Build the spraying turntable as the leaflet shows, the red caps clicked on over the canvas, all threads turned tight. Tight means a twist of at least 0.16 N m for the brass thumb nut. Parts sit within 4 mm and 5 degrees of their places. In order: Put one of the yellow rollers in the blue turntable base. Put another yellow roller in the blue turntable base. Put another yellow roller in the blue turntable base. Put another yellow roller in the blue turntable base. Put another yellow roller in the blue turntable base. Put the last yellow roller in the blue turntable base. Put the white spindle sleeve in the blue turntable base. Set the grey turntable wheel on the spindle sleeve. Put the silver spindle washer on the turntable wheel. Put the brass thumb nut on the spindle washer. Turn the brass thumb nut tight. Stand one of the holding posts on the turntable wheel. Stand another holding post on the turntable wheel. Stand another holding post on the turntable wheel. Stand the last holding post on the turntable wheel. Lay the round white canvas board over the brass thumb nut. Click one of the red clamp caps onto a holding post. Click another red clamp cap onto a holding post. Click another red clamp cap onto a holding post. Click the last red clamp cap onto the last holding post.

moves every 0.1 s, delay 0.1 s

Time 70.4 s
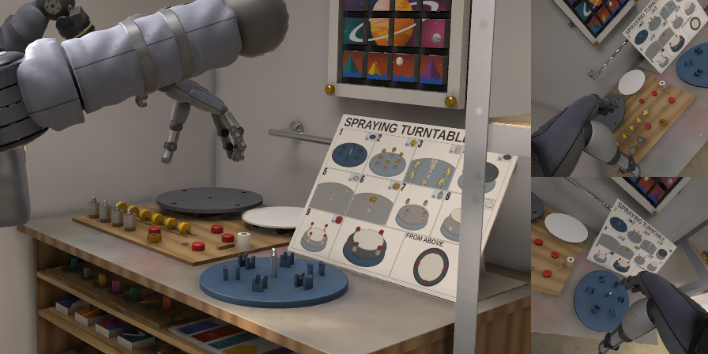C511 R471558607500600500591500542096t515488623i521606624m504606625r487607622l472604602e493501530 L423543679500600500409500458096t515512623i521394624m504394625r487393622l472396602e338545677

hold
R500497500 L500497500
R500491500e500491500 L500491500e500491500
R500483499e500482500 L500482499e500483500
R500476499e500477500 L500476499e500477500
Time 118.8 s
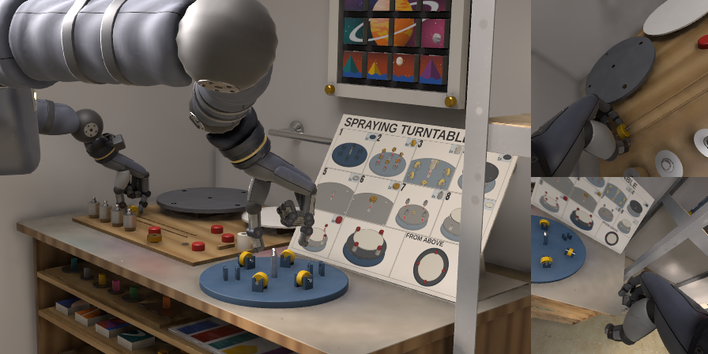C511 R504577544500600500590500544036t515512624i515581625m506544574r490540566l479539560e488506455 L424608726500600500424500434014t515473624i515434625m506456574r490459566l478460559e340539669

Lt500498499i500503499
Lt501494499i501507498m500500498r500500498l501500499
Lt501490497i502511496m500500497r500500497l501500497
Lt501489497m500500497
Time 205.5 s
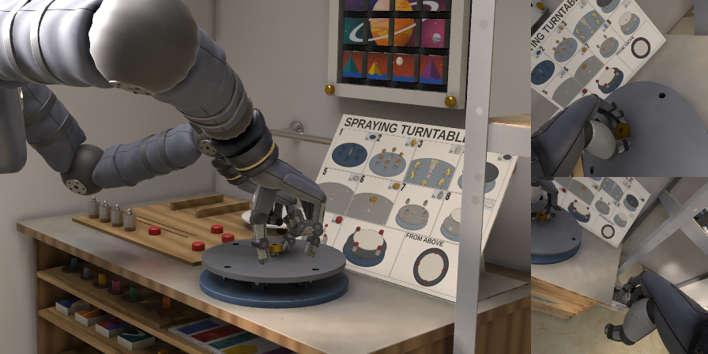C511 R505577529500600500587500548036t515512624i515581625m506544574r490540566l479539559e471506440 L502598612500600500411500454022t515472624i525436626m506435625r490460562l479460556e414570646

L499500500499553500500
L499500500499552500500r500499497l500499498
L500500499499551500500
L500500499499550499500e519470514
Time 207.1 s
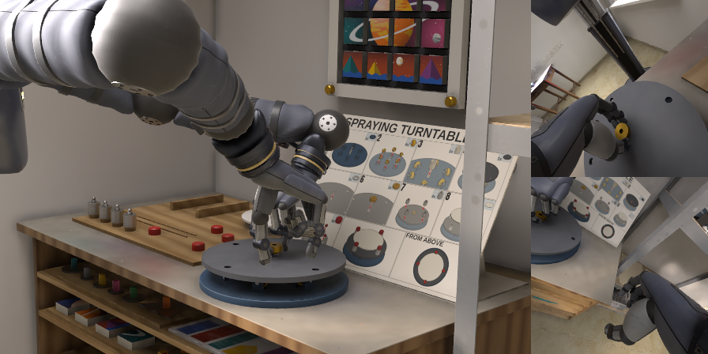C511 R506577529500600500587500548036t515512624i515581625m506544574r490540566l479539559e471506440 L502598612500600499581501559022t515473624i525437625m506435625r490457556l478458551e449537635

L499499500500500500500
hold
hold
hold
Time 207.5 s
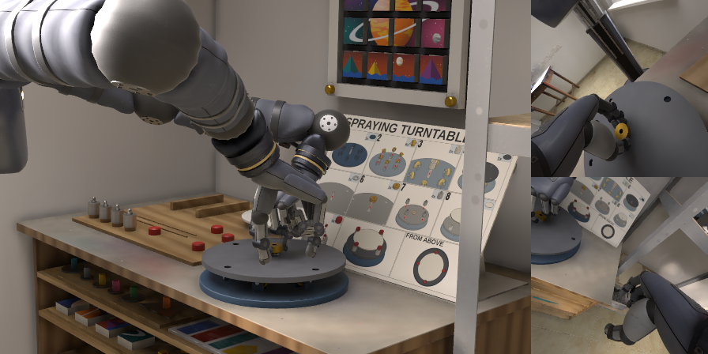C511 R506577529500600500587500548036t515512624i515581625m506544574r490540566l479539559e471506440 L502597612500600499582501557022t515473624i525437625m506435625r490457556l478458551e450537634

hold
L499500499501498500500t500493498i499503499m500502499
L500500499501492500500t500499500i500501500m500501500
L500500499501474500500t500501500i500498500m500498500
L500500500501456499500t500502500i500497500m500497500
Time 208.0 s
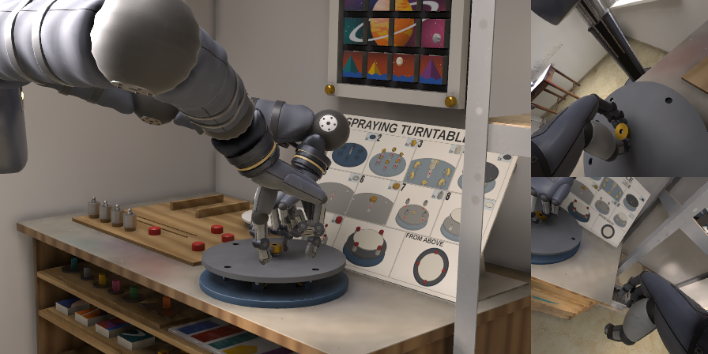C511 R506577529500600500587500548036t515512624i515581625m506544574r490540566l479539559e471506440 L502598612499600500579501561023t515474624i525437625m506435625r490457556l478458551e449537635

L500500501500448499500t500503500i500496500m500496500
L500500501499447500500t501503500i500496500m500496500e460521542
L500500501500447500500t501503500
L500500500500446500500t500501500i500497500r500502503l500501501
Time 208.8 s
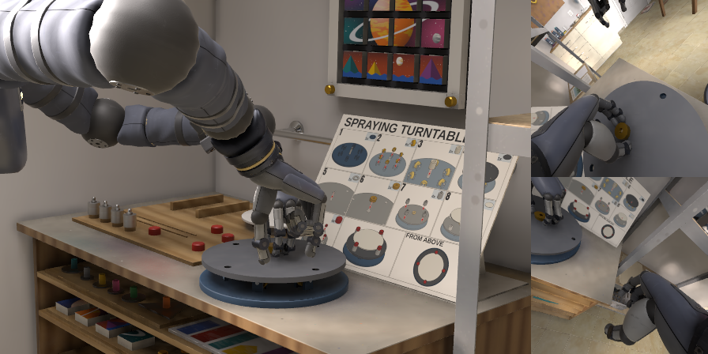C511 R505577529500600500587500548036t515512624i515581625m506544574r490540566l479539559e471506440 L502598612499600501444499583033t515478625i524429625m506429625r490460561l478460555e418553662

L500500500500451500500r500500502l501502503
L500500500500450500500e492522483
L501500500500449500500r500500502
L500500500501447500500r500500502l500499501
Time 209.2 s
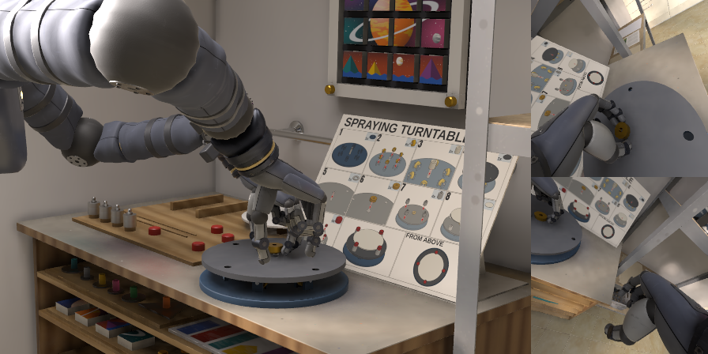C511 R506577529500600500587500548036t515512624i515581625m506544574r490540566l479539559e471506440 L502598612499600500403500523033t515478624i524429625m506429625r490460564l479462558e411562659

L500500500501446500500r500500502
L500500499501447500500t500499500i500501500m500501500l500499501
L500501499501447501500t500495500i500505500m500505500
L499501499500447501500t500495500e527504453
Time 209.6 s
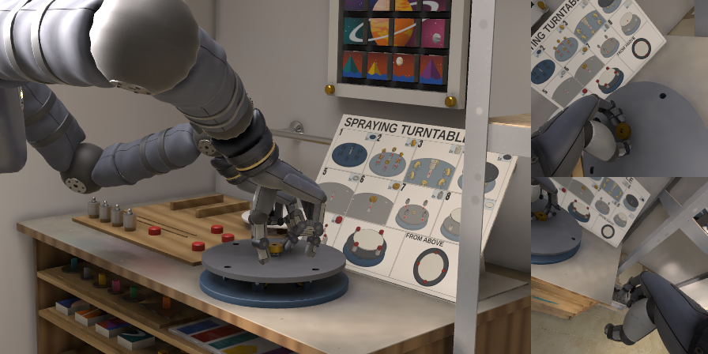C511 R506577529500600500587500548036t515512624i515581625m506544574r490540566l479539559e471505440 L502597612501600499411500454033t515478624i524429625m506429625r490460566l478461559e416572642

L499500499501461501500t500495500i500505500m500505500
Lt500500499i500505500m500505500
Lt501500500i500506500m500505500
L499500500500502501500i500500499m500502500
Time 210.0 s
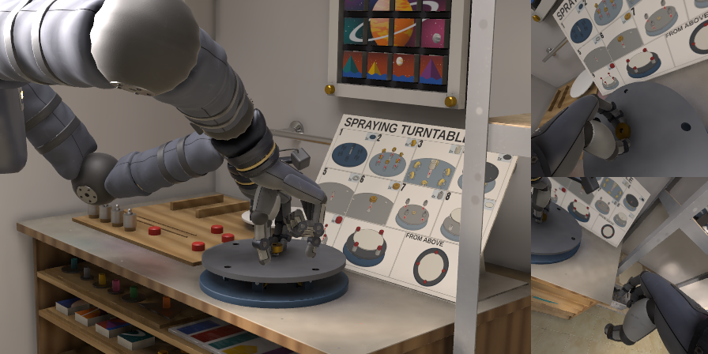C511 R506577529500600500587500548036t515512624i515581625m506544574r490540566l479539559e471506440 L502597612501600500456500410024t514474625i524435626m506435625r490460566l478461559e424573629

L499501499500516501500t501493499i499502499m500500499
L500501499500537500500t501488498i499504499m500502499r500500497l501500498
L500500500500550500500t501486497i499507499m500504498e477495545
L500500500499553500500t501488497i499507498r500500497l501499497
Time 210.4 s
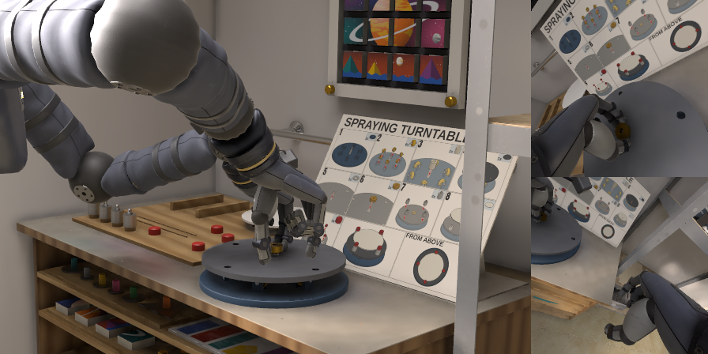C511 R506577529500600500587500548036t515512624i515581625m506544574r490540566l479539559e471506440 L502598612500600500441500419023t515474624i524435625m506436625r490460566l478461559e420573635

L500500500499553500500t500488497i499509498m500506498r500500497
L500500499499553500500r500500497l500500498
L500500499499552500500r500500497l500500498
L500500499499551500500
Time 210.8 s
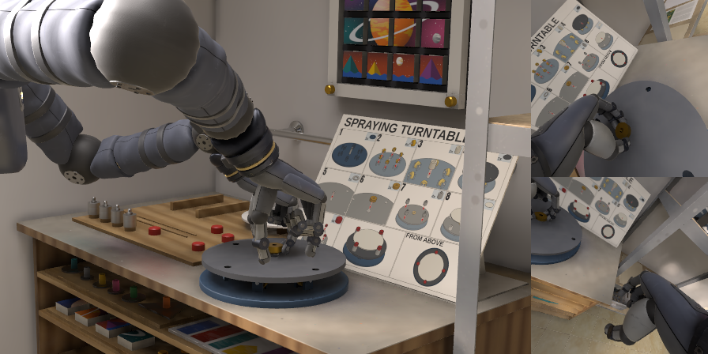C511 R506577529500600500587500548036t515512624i515581625m506544574r490540566l479539559e471506440 L502598612500600500400500496021t515472624i524435626m506437625r490460561l479460555e412567654

L499500499499550500500r500499497l500499498
L499500499499549500500e515474514
L499500499499549500500
L499500499500550500500r500499498l500499498
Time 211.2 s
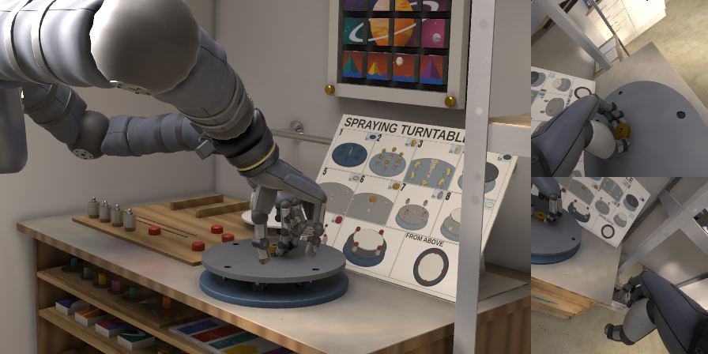C511 R506577529500600500588500548036t515512624i515581625m506544574r490540566l479539559e471506440 L502598612500600500425500566021t513472624i524436626m506437625r490459558l479459553e414556663

L499500499500551500500
L499500499500552501500
L499500499500553501500t502488497r499499499
L499500499500554500500e542477466
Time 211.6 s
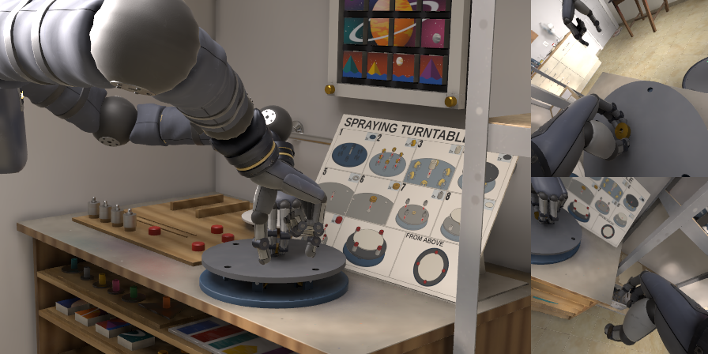C511 R506577529500600500588500548036t515512624i515581625m506544574r490540566l479539559e471506440 L502598612500600500492500600021t513473624i524436626m506437625r490458557l478458551e429549657

L499500500500553500500
L499500500500553500500
L499500500500547500500
L499500501500526500500
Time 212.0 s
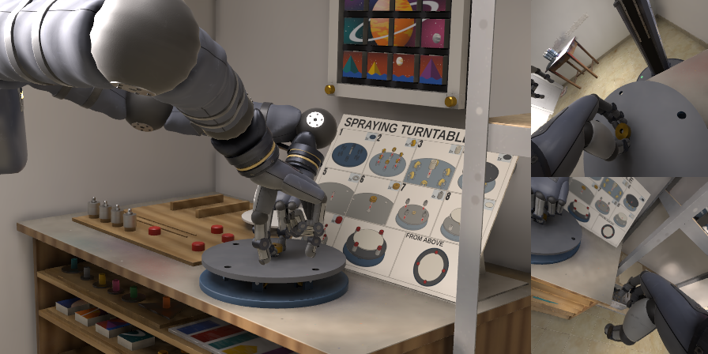C511 R506577529500600500587500548036t515512624i515581625m506544574r490540566l479539559e471506440 L502598611500600499566501575021t514473624i524437626m506438625r490458556l478458551e446540640

L499500501501508500500
Li499507498m500503499r500499500
hold
L499500501500499500500t501491498i499504498m500502499
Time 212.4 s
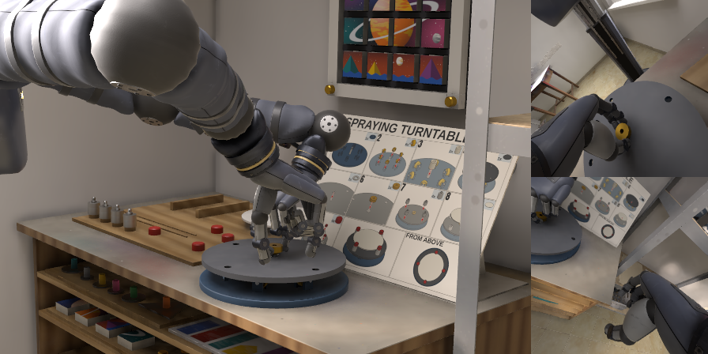C511 R506577529500600500587500548036t515512624i515581625m506544574r490540566l479539559e471506440 L502598611500600500582500557021t514474625i524437626m506438625r490458556l478458551e450537633

L499500500500497500500t501498500i500501500m500501500r500501500
L499500500500490499500t500501500i500499500m500499500
L500500500500471499500t501502500i500498500m500498500e484509528
L500500501500454500500t501503500i500496500m500496500
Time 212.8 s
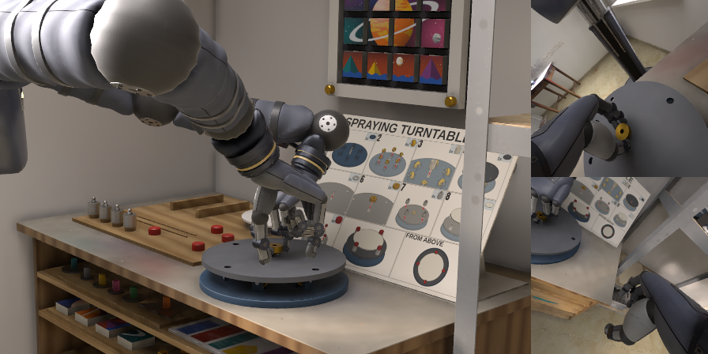C511 R506577529500600500587500548036t515512624i515581625m506544574r490540566l479539559e471506440 L502598611500600500580500560023t514475625i524436626m506437625r490458556l478458551e449538635

L500501502500447500500t501504500i500493500m500494500r500500501l500500501
L500500501500446500500m500494500r500500503l500501504
L500499501499446500500t501500500r500501503l500501503e457518538
L500499500499446499500r500501507l501502505
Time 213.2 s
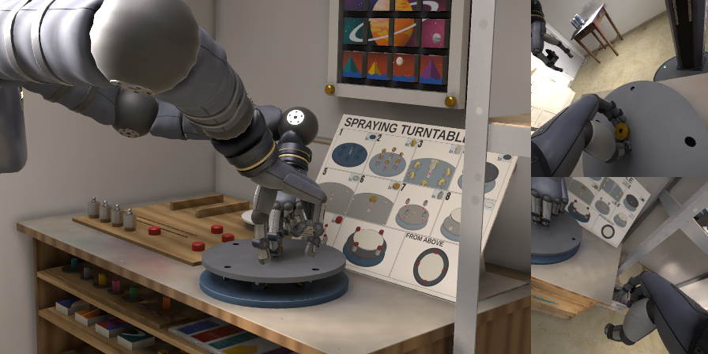C511 R506577529500600500587500548036t515512624i515581625m506544574r490540566l479539559e471505440 L502598612499600501516499599034t514479625i524430626m506431625r490458558l478459552e434546652

L500500500500448499500l500500503
L500500500499449499500t500499500l500500503e465521512
L500499499499449499500r500500502l500500502e467536494
L500500500500449499500r500500502e474538484
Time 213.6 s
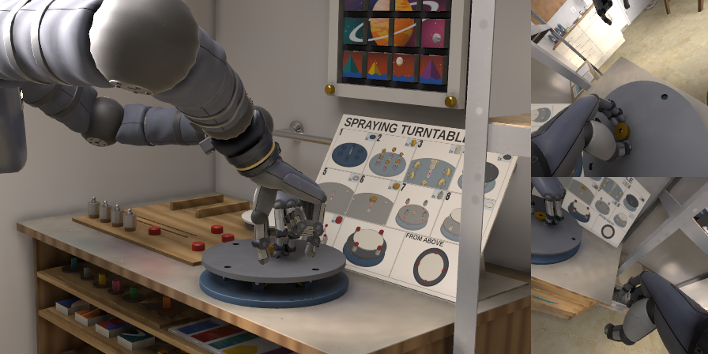C511 R505577529500600500587500548036t515512624i515581625m506544574r490540566l479539559e471506440 L502598612499600500441499581034t515478625i524429626m506429625r490459564l478460557e418553663

L500500501500448500500
L500499501500447500500l501500501
L500499500501447500500
L500500500501446500500l501501501
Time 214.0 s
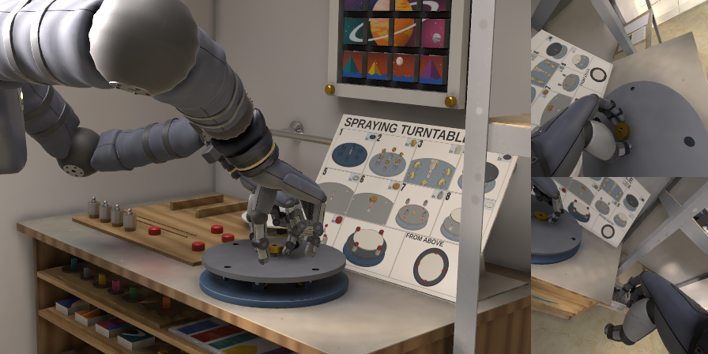C511 R505577529500600500587500548036t515512624i515581625m506544574r490540566l479539559e471506440 L502598612499600499401500515034t515478625i524429626m506429625r490459566l478460559e410566655

L500500500501446500500
L500500500501447500500t500494500i500506500m500504500e522511455
L500500500501447501500i500507500m500505500
L499500499501450501500t500494500i499507500m500505500e526499457
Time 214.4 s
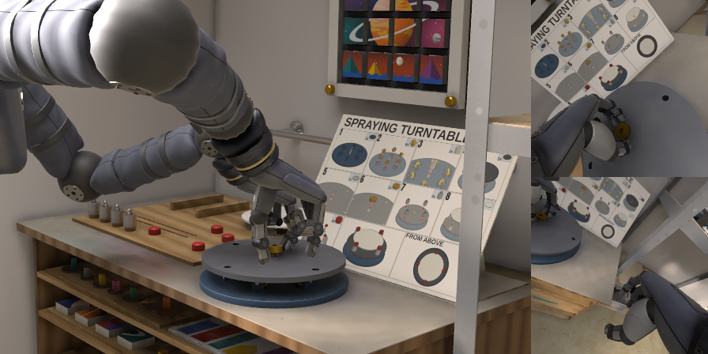C511 R506577529500600500587500548036t515512624i515581625m506544574r490540566l479539559e471506440 L502598612500600499415500447034t515478625i524429626m506429625r490459566l479461560e416574638

L499500499501470501500t501499500i499507500m500505500
L500500500t500498499i499503499m500501499
Lt501493498i499505498m500503498r500500499l500500499
L499501500500506500500t501488497i499505498m500504498r500500497l500500498
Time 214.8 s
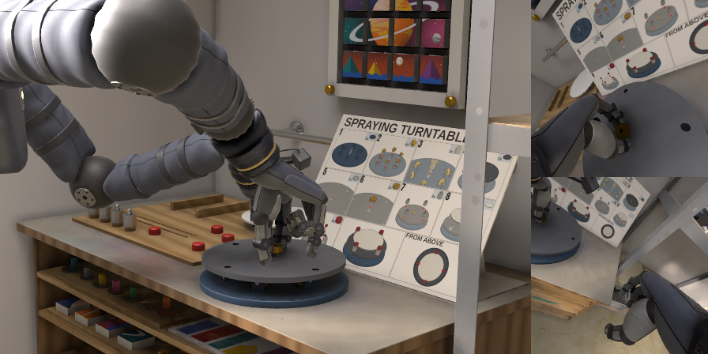C511 R506577529500600500587500548036t515512624i515581625m506544574r490540566l479539559e471506440 L502598612500600500456500410024t515474625i524436626m506434626r490459566l479461560e423574626

L499500500500524500500t501486497i499507498m500505499l501500497
L500500500501543500500t501487497m500505499r500500497
L500500501500552500500m500505498r500500497l501499497
L500500500500554500500r500500497e479488548
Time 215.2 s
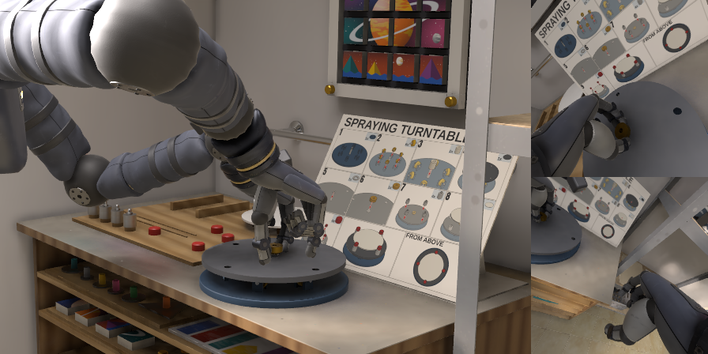C511 R506577529500600500587500548036t515512624i515581625m506544574r490540566l479539559e471506440 L502598612500600500428500430022t515472624i524436626m506435625r490460563l479461557e418574635

L500500500500553500500t500488497r500500497l500500498
L500500500499553500500r500500497l500500498
L500500500499553500500
L500500500499552500500t499488497r500499497l500499498
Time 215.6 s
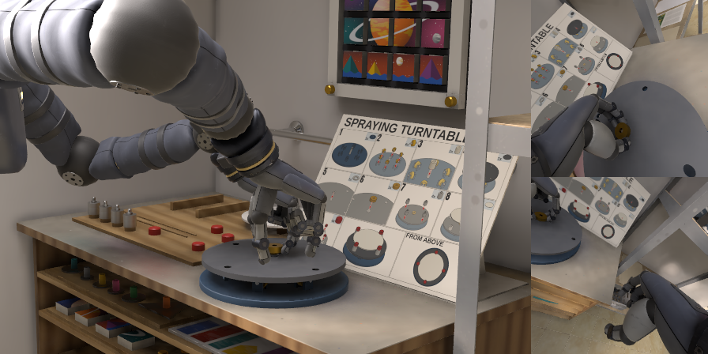C511 R506577529500600500587500548036t515512624i515581625m506544574r490540566l479539559e471506440 L502598612499600501400499503022t516472624i524436626m506435625r490460560l479461554e411567653

L500500499499550500500
L500500499499549500500e519471514
L500500499499549500500r500499499l500499499e526468509
L500500500499550500500
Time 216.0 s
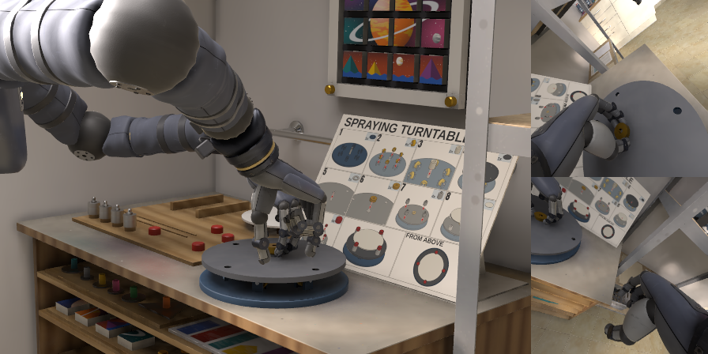C511 R506577529500600500587500548036t515512624i515581625m506544574r490540566l479539559e471506440 L502598612499600501424499565022t514472624i524436626m506435625r490459557l479460552e416556662

L500500500499551500500
L500500499499552500500t501488497r499499499
L500500499500553500500
L500500499500554500500
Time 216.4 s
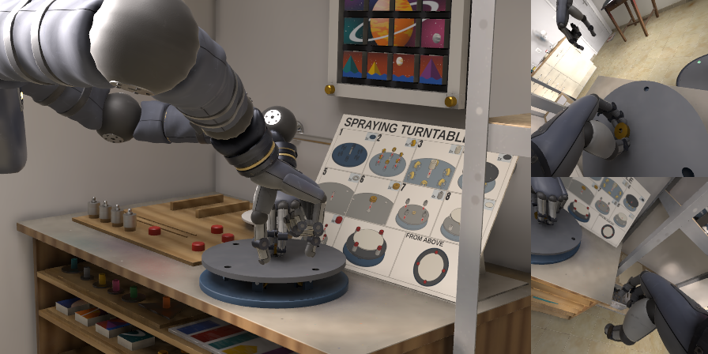C511 R505577529500600500588500548036t515512624i515581625m506544574r490540566l479539559e471506440 L502598612500600500489500599022t514472624i524436626m506434625r490458557l478459551e430548656

L500500499500554500500
L499500498500553500500
L499499499500539500500
L499499499501518500500
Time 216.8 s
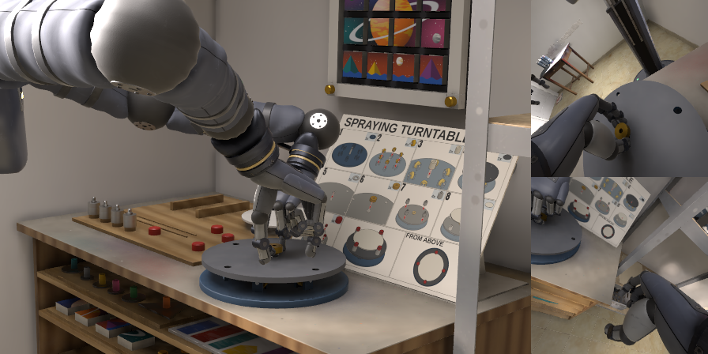C511 R506577529500600500587500548036t515512624i515581625m506544574r490540566l479539559e471506440 L502598612500600499572501570022t515472625i524436626m506435625r490458556l478459551e447539638

L499500499501505500500
hold
Lt499488497m500504499
L499500499501499500500t500494499i500503500m500502500
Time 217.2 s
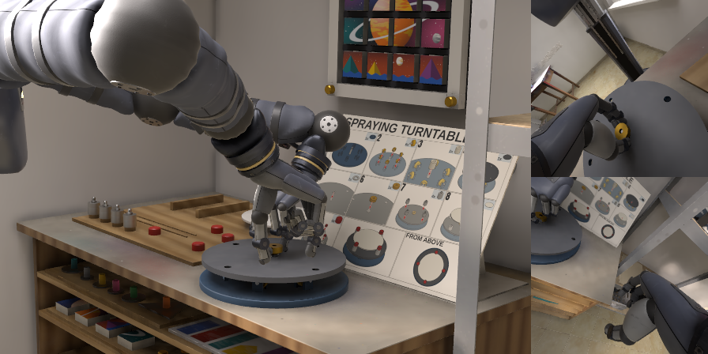C511 R506577529500600500587500548036t515512624i515581625m506544574r490540566l479539559e471506440 L502598612500600499582501557022t515473625i524437626m506435625r490458556l478459551e450537633

L499500499501497500500t501500500i500499500m500499500
L500500499500483499500t500502500i500498500m500498500e491504518
L500501500500463499500t500502500i500497500m500497500
L500501501500450500500t500503500i500496500m500496500
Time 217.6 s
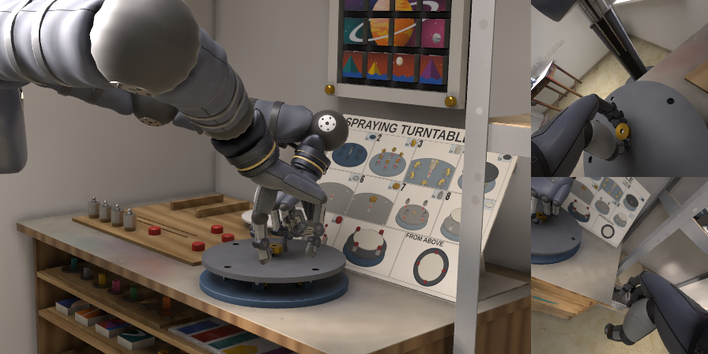C511 R506577529500600500587500548036t515512624i515581625m506544574r490540566l479539559e471506440 L502598611500600500579500561025t516475625i524436626m506435625r490458556l478459551e448538637

L500500501500446500500t500503500i500494500r500501502l500501502
L500499501500446500500i500496499m500498500r500501504l501503503
L500500501500447500500t500500499m500498500r501503505l501502505e458516535
L500500500500447499500r500501506
